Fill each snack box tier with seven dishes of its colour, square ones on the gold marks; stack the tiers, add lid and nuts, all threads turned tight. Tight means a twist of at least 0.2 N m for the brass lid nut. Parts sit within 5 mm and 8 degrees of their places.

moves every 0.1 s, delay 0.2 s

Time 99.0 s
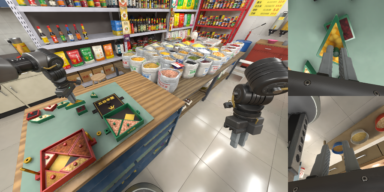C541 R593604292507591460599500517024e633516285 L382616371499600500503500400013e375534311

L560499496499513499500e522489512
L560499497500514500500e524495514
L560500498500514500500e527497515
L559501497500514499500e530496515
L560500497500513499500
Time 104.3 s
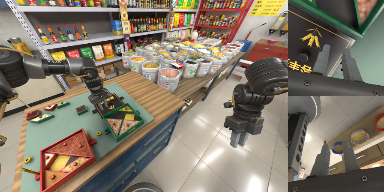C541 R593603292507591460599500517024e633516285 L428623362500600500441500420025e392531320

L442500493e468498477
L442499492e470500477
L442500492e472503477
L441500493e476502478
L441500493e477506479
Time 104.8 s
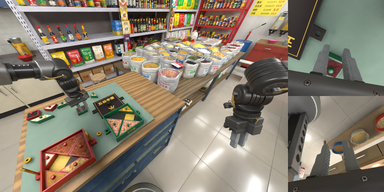C541 R593604292507591460599500517024e633516285 L397624359500600500441500420025e373531308

L442500493e479510481
L442500492
L442500492
L442500493500499501500
L442500493
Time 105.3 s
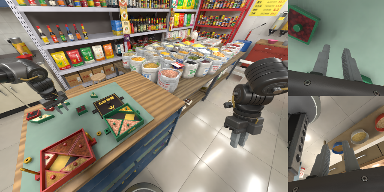C541 R593604292507591460599500517024e633516285 L368624355501600500441500420025e361535298

L442500493
L446500493
L453500495
L466501497
L479502498
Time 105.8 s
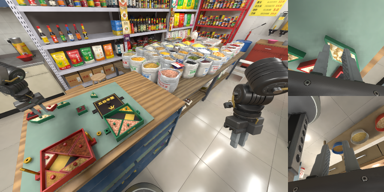C541 R593603292507591460599500517024e633516285 L335624351501600500441500419025e359538296

L491501499e503507505
Le501504502
L500500500
hold
hold
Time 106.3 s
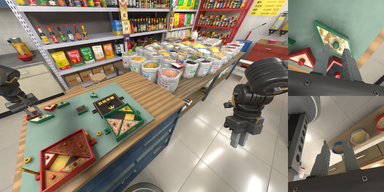C541 R593603292507591460599500517024e633515285 L327624351500600500441500419025e361542300

L500502500
L500505500
L500509500
L500512500
L500513500
L500513500
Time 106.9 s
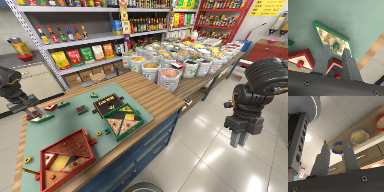C541 R593603292507591460599500517024e633515285 L327627351500600500441500419025e361543300

L500510500e501511502
L500506500
hold
L500501500
L500500500500501500476
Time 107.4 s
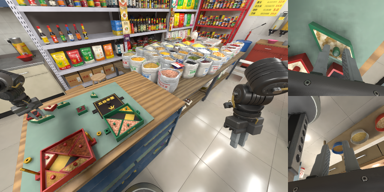C541 R593604292507591460599500517024e633516285 L327632351500600500441500419025e361548301

hold
hold
hold
hold
hold
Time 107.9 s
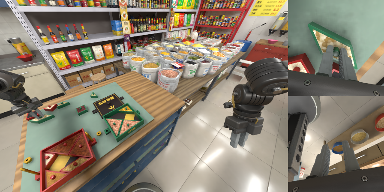C541 R593604292507591460599500517024e633516285 L327632351500600500441500420012e361548301

L501494500
L504486500
L514474500
L526466501
L541468501
L553476502
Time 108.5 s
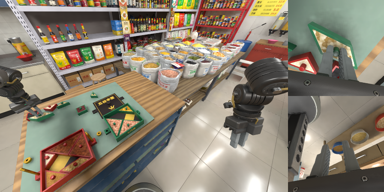C541 R593604292507591460599500517024e633516285 L330627351500600500441500420012e360544299

L557487502e497487492
L560496503e502488498
L561500502e505492504
L561500502e508494509
L561500502e513489513
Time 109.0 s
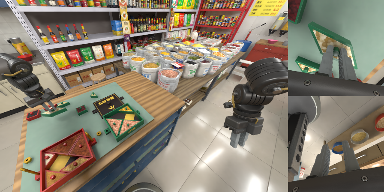C541 R593603292507591460599500517024e633515285 L359616352499600500441499420012e357535293

L561501503e516491516
L561501503e519494519
L560501503e521495521
L560501502e524496523
L560500502e527497524
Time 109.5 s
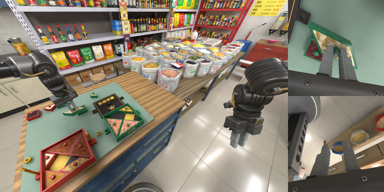C541 R593604292507591460599500517024e633516285 L391616353499600500441500420012e364530300

L561500502e531497525
L561500503e535495525
L560500503e540490524
L559500502e542490522
L556500502e540495520
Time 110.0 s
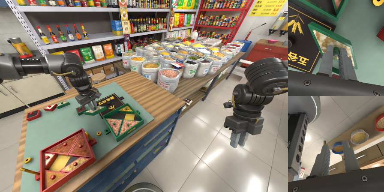C541 R593603292507591460599500517024e633516285 L420616354499600500441500420012e380528313

L549501502e536500517
L536503502
L522506501
L509504500
hold
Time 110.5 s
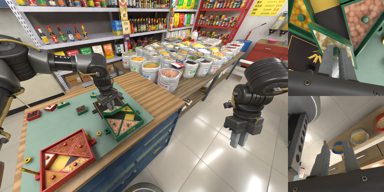C541 R592604292507591460599500517024e632516285 L447617355499600500441499420012e400526322

hold
hold
L500500500
hold
hold
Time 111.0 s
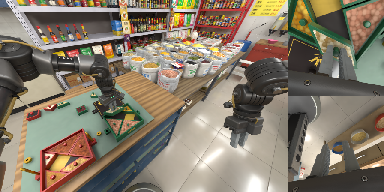C541 R593604292507591460599500517024e633516285 L450618355500600500441500420012e402527323

hold
L500501499
L500504499
L500507499
L499510500
L498511500
L498510501
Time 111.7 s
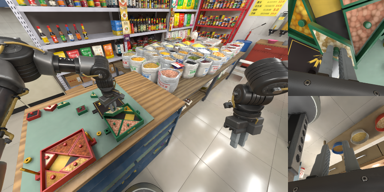C541 R592604292507591460599500517024e633516285 L450620355500600500441500420012e402528324

L498510500
L499511500
L500511500
L500511500
L500510500
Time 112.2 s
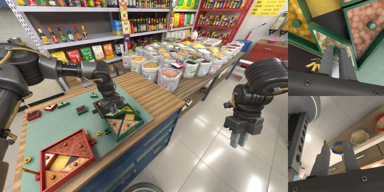C541 R593604292507591460599500517024e633516285 L449626355500600500441500420012e402532325

L500507500
L500504500
L500503499
hold
hold
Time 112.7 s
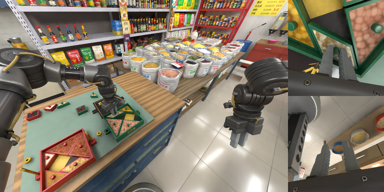C541 R593604292507591460599500517024e633516285 L449631355500600500441500420012e402535326

hold
L500500500500500500512
hold
hold
hold
hold
